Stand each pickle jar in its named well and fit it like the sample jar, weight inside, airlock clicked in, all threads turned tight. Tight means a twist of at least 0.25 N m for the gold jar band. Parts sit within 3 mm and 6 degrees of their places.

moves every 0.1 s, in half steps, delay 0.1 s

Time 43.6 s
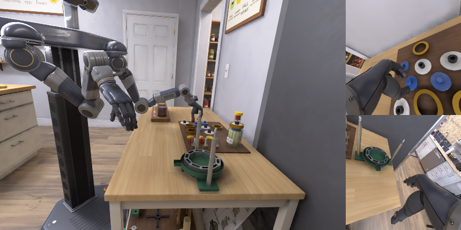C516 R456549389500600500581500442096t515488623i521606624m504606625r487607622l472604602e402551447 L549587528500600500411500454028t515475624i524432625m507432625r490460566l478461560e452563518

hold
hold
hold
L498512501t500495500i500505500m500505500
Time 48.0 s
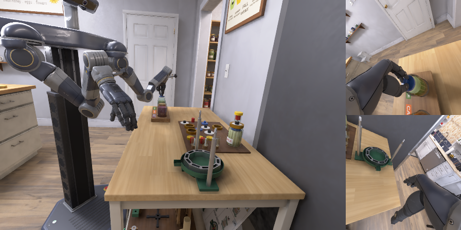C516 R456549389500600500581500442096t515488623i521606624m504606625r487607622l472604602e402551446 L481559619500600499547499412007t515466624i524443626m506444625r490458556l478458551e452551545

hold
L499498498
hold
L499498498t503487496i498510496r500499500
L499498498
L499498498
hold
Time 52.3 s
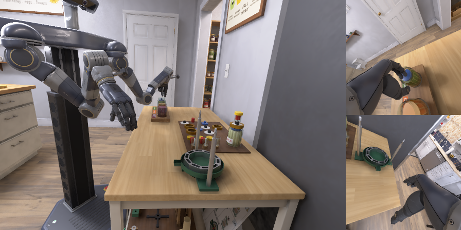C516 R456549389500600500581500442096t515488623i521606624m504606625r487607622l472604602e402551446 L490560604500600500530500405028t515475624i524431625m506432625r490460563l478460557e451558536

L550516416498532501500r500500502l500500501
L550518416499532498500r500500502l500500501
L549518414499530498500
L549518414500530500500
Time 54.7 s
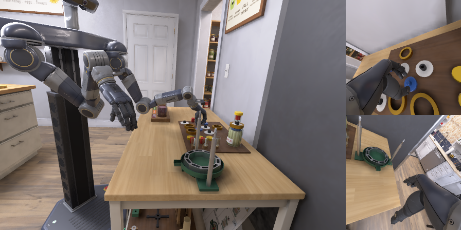C516 R456549389500600500581500442096t515488623i521606624m504606625r487607622l472604602e402551447 L551587505500600500417500443028t515475624i524431625m506432625r490460566l479461560e457562511

L496498501
L496500501t500496500i500503500m500504500
L497512502t500495500i500504500m500505500
L497524502t500495500m500505500
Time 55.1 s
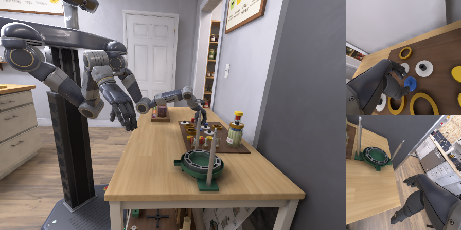C516 R456549389500600500581500442096t515488623i521606624m504606625r487607622l472604602e402551447 L550588505500600500418500443023t515472624i524434625m506435625r490460566l479461560e456562511

L497522502t500495500i500504500m500505500
L497516502t500496500i500504500m500505500
L497508500t500496500i500504500m500505500
L497500500t500495500i500504500m500505500
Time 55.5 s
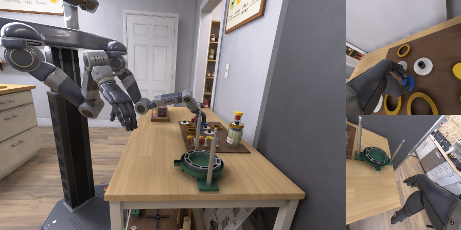C516 R456549389500600500581500442096t515488623i521606624m504606625r487607622l472604602e402551447 L550592506500600500418500443013t515467625i524438625m506441625r490460566l479461560e455563511

Lt500495500i500504500m500505500
Lt500501500i500504501m500500499
Lt500496499i499501500m500502499
L497496500t501490497i499503499m500504498r500500498l500500498
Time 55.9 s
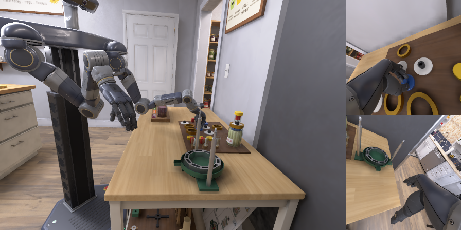C516 R456549389500600500581500442096t515488623i521606624m504606625r487607622l472604602e402551447 L550592506500600500418500443010t515467625i524441626m506442625r490460566l479461560e455563511

L497480500t501486496i499504498m500506498r500500497
L496458501t501490497i499504498m500505498l501500497
L492434506r500500497
L487418512m499505498r500500497l501499497
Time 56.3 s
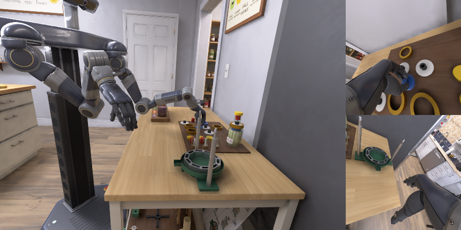C516 R456549389500600500581500442096t515488623i521606624m504606625r487607622l472604602e402551447 L550584506500600500418500443008t515464625i524440625m507443625r490460563l479461557e457562512

L479410525500498500500
L467412537500496500500r500500497l500500498e516486518
L458422548500494500500t500490496i499505498l500500498e508490524
L450434560501494502500t500488496i499506498m500506497r500499497l500500498
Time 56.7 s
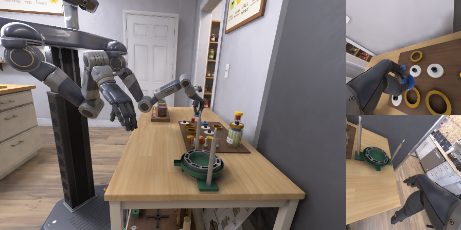C516 R456549389500600500581500442096t515488623i521606624m504606625r487607622l472604602e402551447 L543566514501600500419500441008t515464624i524440625m506443625r490460559l479460554e459559515

L443448567501492502500l500499498
L439460572500492500500
L437472576500492500500r499499498l500499499
L435482578501492502500l500499499
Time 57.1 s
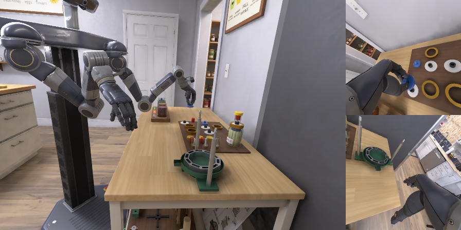C516 R456549389500600500581500442096t515488623i521606624m504606625r487607622l472604602e402551447 L531556530501600500423501436008t515464624i524440625m506443625r490459557l479459552e455561519

L434488579501492502500t500490497m500505498r500499499
L434490579500492500500t500491497i499505498m500504498r500498499
L434492579500492500500t500492498i499504499e471508521
L435494578500490500500e472506523
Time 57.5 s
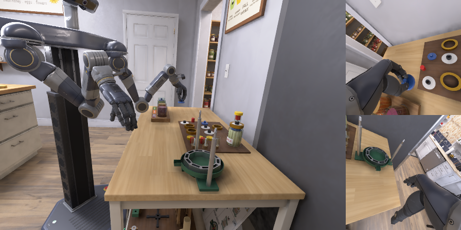C516 R456549389500600500581500442096t515488623i521606624m504606625r487607622l472604602e402551447 L516555548501600500427500432008t515464624i524440625m506443625r490457556l478459551e449564524

L435494578500490500500
L434494579501492502500
L434496579501492502500
L434498579500492500500t500489496i499506498
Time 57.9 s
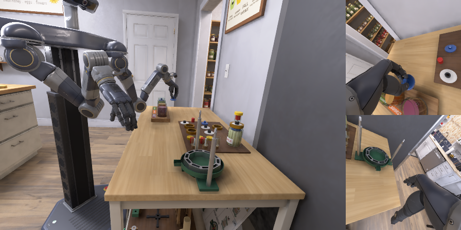C516 R456549389500600500581500442096t515488623i521606624m504606625r487607622l472604602e402551447 L502554566500600500432500427008t515465625i524440625m506443625r490457556l478459551e443565527

L434500579500492500500t500488496m500505498
L434502576500490500500
L439508570500492500500i499507498m499506498
L448514561500494500500
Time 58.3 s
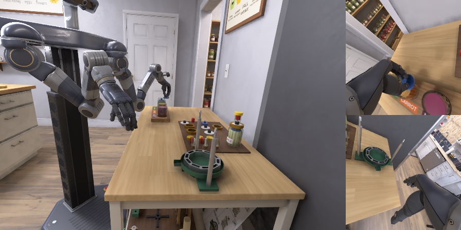C516 R456549389500600500581500442096t515488623i521606624m504606625r487607622l472604602e402551446 L488555583500600500436500423008t515464624i524440625m506443625r490457556l478459551e439565530

L464520542501494502500
L479520523
L490512510t500490497i499505498m500505498
Lt500492497i499504498m500503498
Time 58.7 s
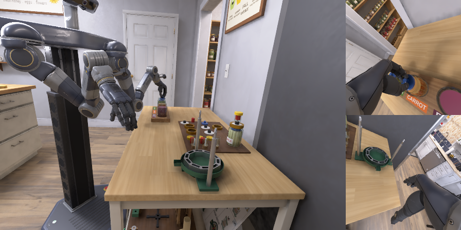C516 R456549389500600500581500442096t515488623i521606624m504606625r487607622l472604602e402551446 L483559589500600500438500421007t515464624i524440625m506443625r490457556l478459551e437566530

hold
hold
Lt500492498
L496502498
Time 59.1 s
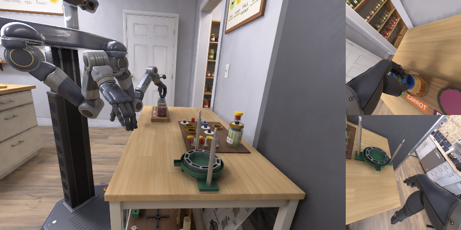C516 R456549389500600500581500442096t515488623i521606624m504606625r487607622l472604602e402551446 L483559589499600500438500421008t515464624i524440625m506443625r490457556l478459551e437566530

L495506496
L495508496
L496508498
L497510500
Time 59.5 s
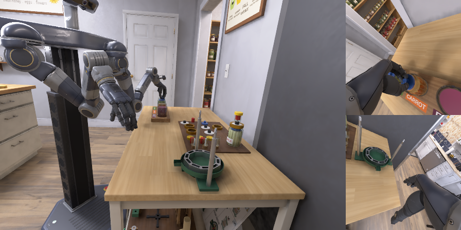C516 R456549389500600500581500442096t515488623i521606624m504606625r487607622l472604602e402551446 L483561589500600500438500421008t515464624i524440625m506443625r490457556l478459551e436567528

L497510500
L497510500
L497508500
L497508500
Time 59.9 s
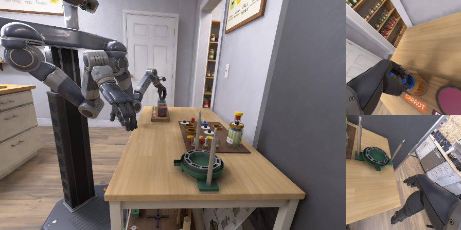C516 R456549389500600500581500442096t515488623i521606624m504606625r487607622l472604602e402551446 L483564589499600500438500421008t515464624i524440625m506443625r490457556l478459551e434568527

L497510500
L497508500
hold
L497500500
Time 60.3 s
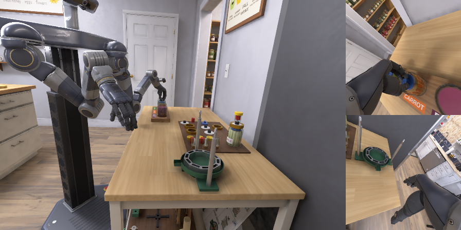C516 R456549389500600500581500442096t515488623i521606624m504606625r487607622l472604602e402551446 L483566589499600500438500421008t515464624i524440625m506443625r490457556l478459551e434568525

hold
hold
Lt500494498i499504499m500502499
L497500500t500498500i500501500m500501500
Lt500501500i500499500m500499500
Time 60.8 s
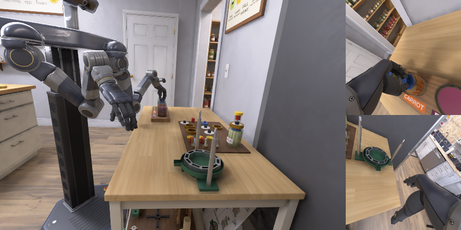C516 R456549389500600500581500442096t515488623i521606624m504606625r487607622l472604602e402551446 L483566589499600500438500421008t515464624i524440625m506443625r490457556l478459551e433568525

L497500500t500502500i500498500m500498500
L497496500t500503500i500496500m500496500
L497488500t500505500i500495500m500494500
L499476498t500508500i500494500m500491500r500501502l501502503e503494518
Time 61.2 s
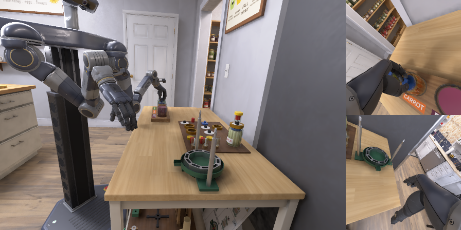C516 R456549389500600500581500442096t515488623i521606624m504606625r487607622l472604602e402551446 L483566589499600500438500421014t514467625i524437625m506439625r490457556l478459551e434568526

L507466492499502498500i500497500r500502506l500502505
L533472478499506498500i500498500r500502504l500501504
L563486461500510500500m501499500r500502506l500500502
L578502450500514500500t501501500r500501505l501500502
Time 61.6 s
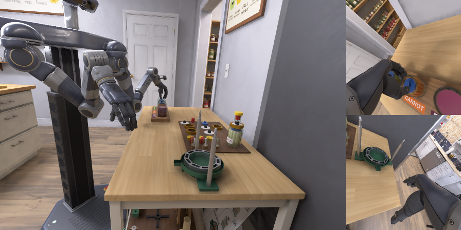C516 R456549389500600500581500442096t515488623i521606624m504606625r487607622l472604602e402551446 L488560585500600500436500423027t514474624i524432625m506432625r490459560l478460555e437566529

L582510447500516500500
L582516447500514500500r500500502l500500502
L582518449502514499500r500500501l500500502
L582520449500514497500r500500501
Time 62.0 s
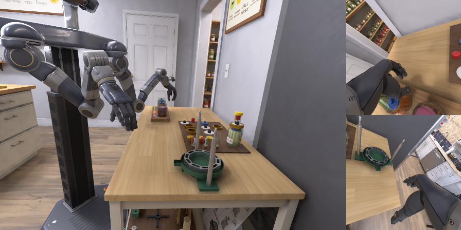C516 R456549389500600500581500442096t515488623i521606624m504606625r487607622l472604602e402551446 L507563574499600500428499431028t515475624i524432625m507432625r490460565l478461558e442565527

L581522448499514498500
L581522448500514500500l500500501e523490501
L581522448502514499500
L582522449500514497500
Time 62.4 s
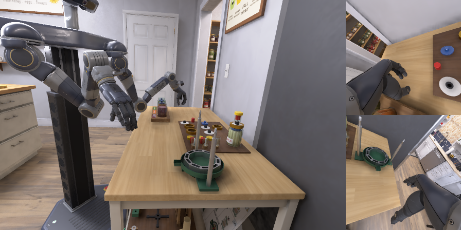C516 R456549389500600500581500442096t515488623i521606624m504606625r487607622l472604602e402551447 L526568562499600500421499439028t515475624i524432625m507432625r490460566l478461559e448563526

L581522448499516498500
L581522448499516498500l501500500
L580524451500514497500
L580528451500514497500
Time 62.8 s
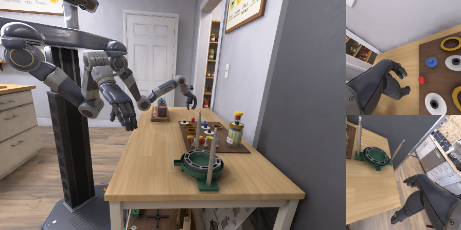C516 R456549389500600500581500442096t515488623i521606624m504606625r487607622l472604602e402551447 L545574551499600500414499449028t515475624i524432625m507432625r490460566l479461559e456559525

L578530450500514497500
L571534455500512497500
L559536462499510498500
L538532474499506498500
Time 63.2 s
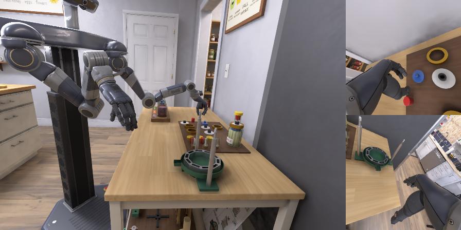C516 R456549389500600500581500442096t515488623i521606624m504606625r487607622l472604602e402551447 L562582540499600500409499458028t515475624i524432625m507432625r490460566l479461559e465553522

L518526487500504497500
L505512496
hold
L498498501
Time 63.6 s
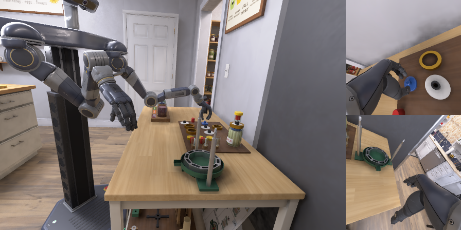C516 R456549389500600500581500442096t515488623i521606624m504606625r487607622l472604602e402551447 L567587537500600500408500460028t515475624i524432625m507432625r490460566l479461559e466553522

hold
hold
L497510500t500495500i500503500m500504500
L497522502i500504500m500505500
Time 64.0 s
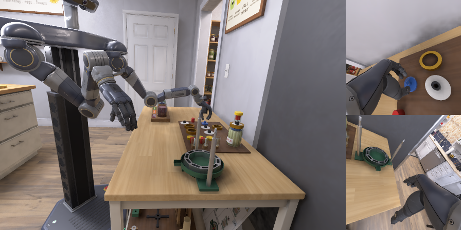C516 R456549389500600500581500442096t515488623i521606624m504606625r487607622l472604602e402551447 L567587537501600500408500460028t515475624i524432625m507432625r490460566l479461559e466553522

L497522502t500495500i500504500m500505500
L498514501t500495500i500504500m500505500
L497506500i500504500m500505500
Lt500495500i500504500m500505500
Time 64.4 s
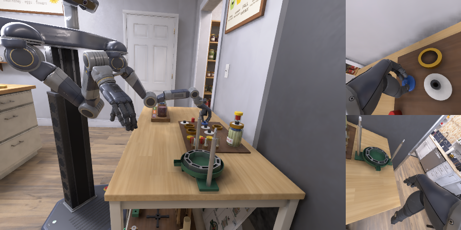C516 R456549389500600500581500442096t515488623i521606624m504606625r487607622l472604602e402551447 L567592538500600500408500460016t515468625i524437625m507438625r490460566l479461559e465554521

Lt500495500i500504500m500505500
Lt499500500i500504500m500505500
Li500505500m500500499
L497496500t500495499i499501500m499502499e503496508
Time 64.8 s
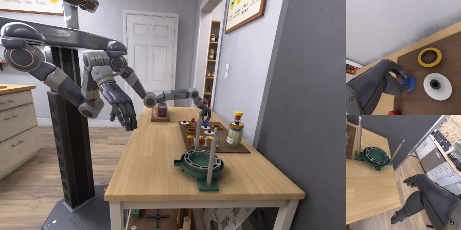C516 R456549389500600500581500442096t515488623i521606624m504606625r487607622l472604602e402551447 L567592538500600500408500460011t515467625i524441625m507442626r490460566l479461559e465554521

L494480499t501488497i499501499m499503498r500500498l500500499
L491458502t502484495i499502498m499506498r500500497l500500497
L476436505500498500500t501489497i499504498
L456424510500496500500i499505498r500500497l501500497
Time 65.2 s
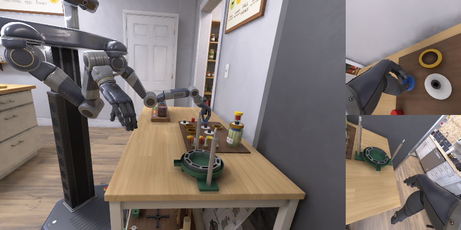C516 R456549389500600500581500442096t515488623i521606624m504606625r487607622l472604602e402551447 L566586538500600500408500460008t516464624i524440625m506442626r490460564l479461557e465553523

L433428517500494500500i499507498r500500497
L418438521500492500500t500489496l501499498
L409448522500492503500t500487496m500506497r500500497l500500498
L405456523500492503500i498507498m500507497l500500498
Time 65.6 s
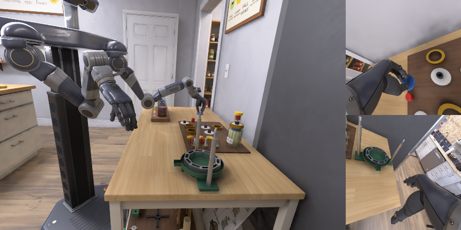C516 R456549389500600500581500442096t515488623i521606624m504606625r487607622l472604602e402551447 L551571542501600500411501455007t515464624i524441625m506443625r490460561l479460555e457559524

L402462525498492501500t501487496r500499497l500500498
L402466525498492501500l500499498e459522505
L399470525501490502500e461520504
L397472526501490502500m500506497r499499498l500499499e462518499
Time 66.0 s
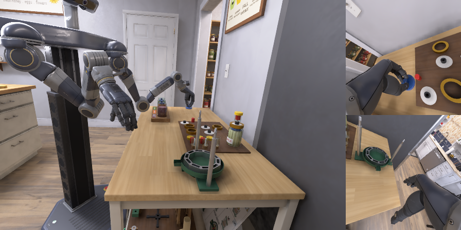C516 R456549389500600500581500442096t515488623i521606624m504606625r487607622l472604602e402551447 L530563547501600500414501449007t515464625i524441625m506443625r490459558l479460552e448564524

L397474526500492503500e463514497
L399476525500492503500e466512498
L397480526498490501500r500498499l500499499
L397482526498490501500
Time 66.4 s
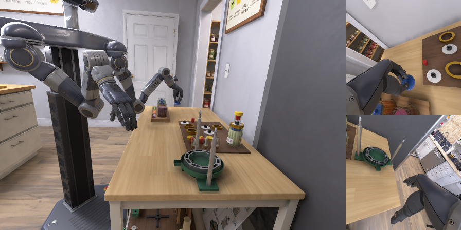C516 R456549389500600500581500442096t515488623i521606624m504606625r487607622l472604602e402551447 L508558553501600500417501444007t515464625i524441625m506443625r490458556l478459551e439567523

L403488524500492503500
L414498521500492503500
L439510515
L464516509500498500500
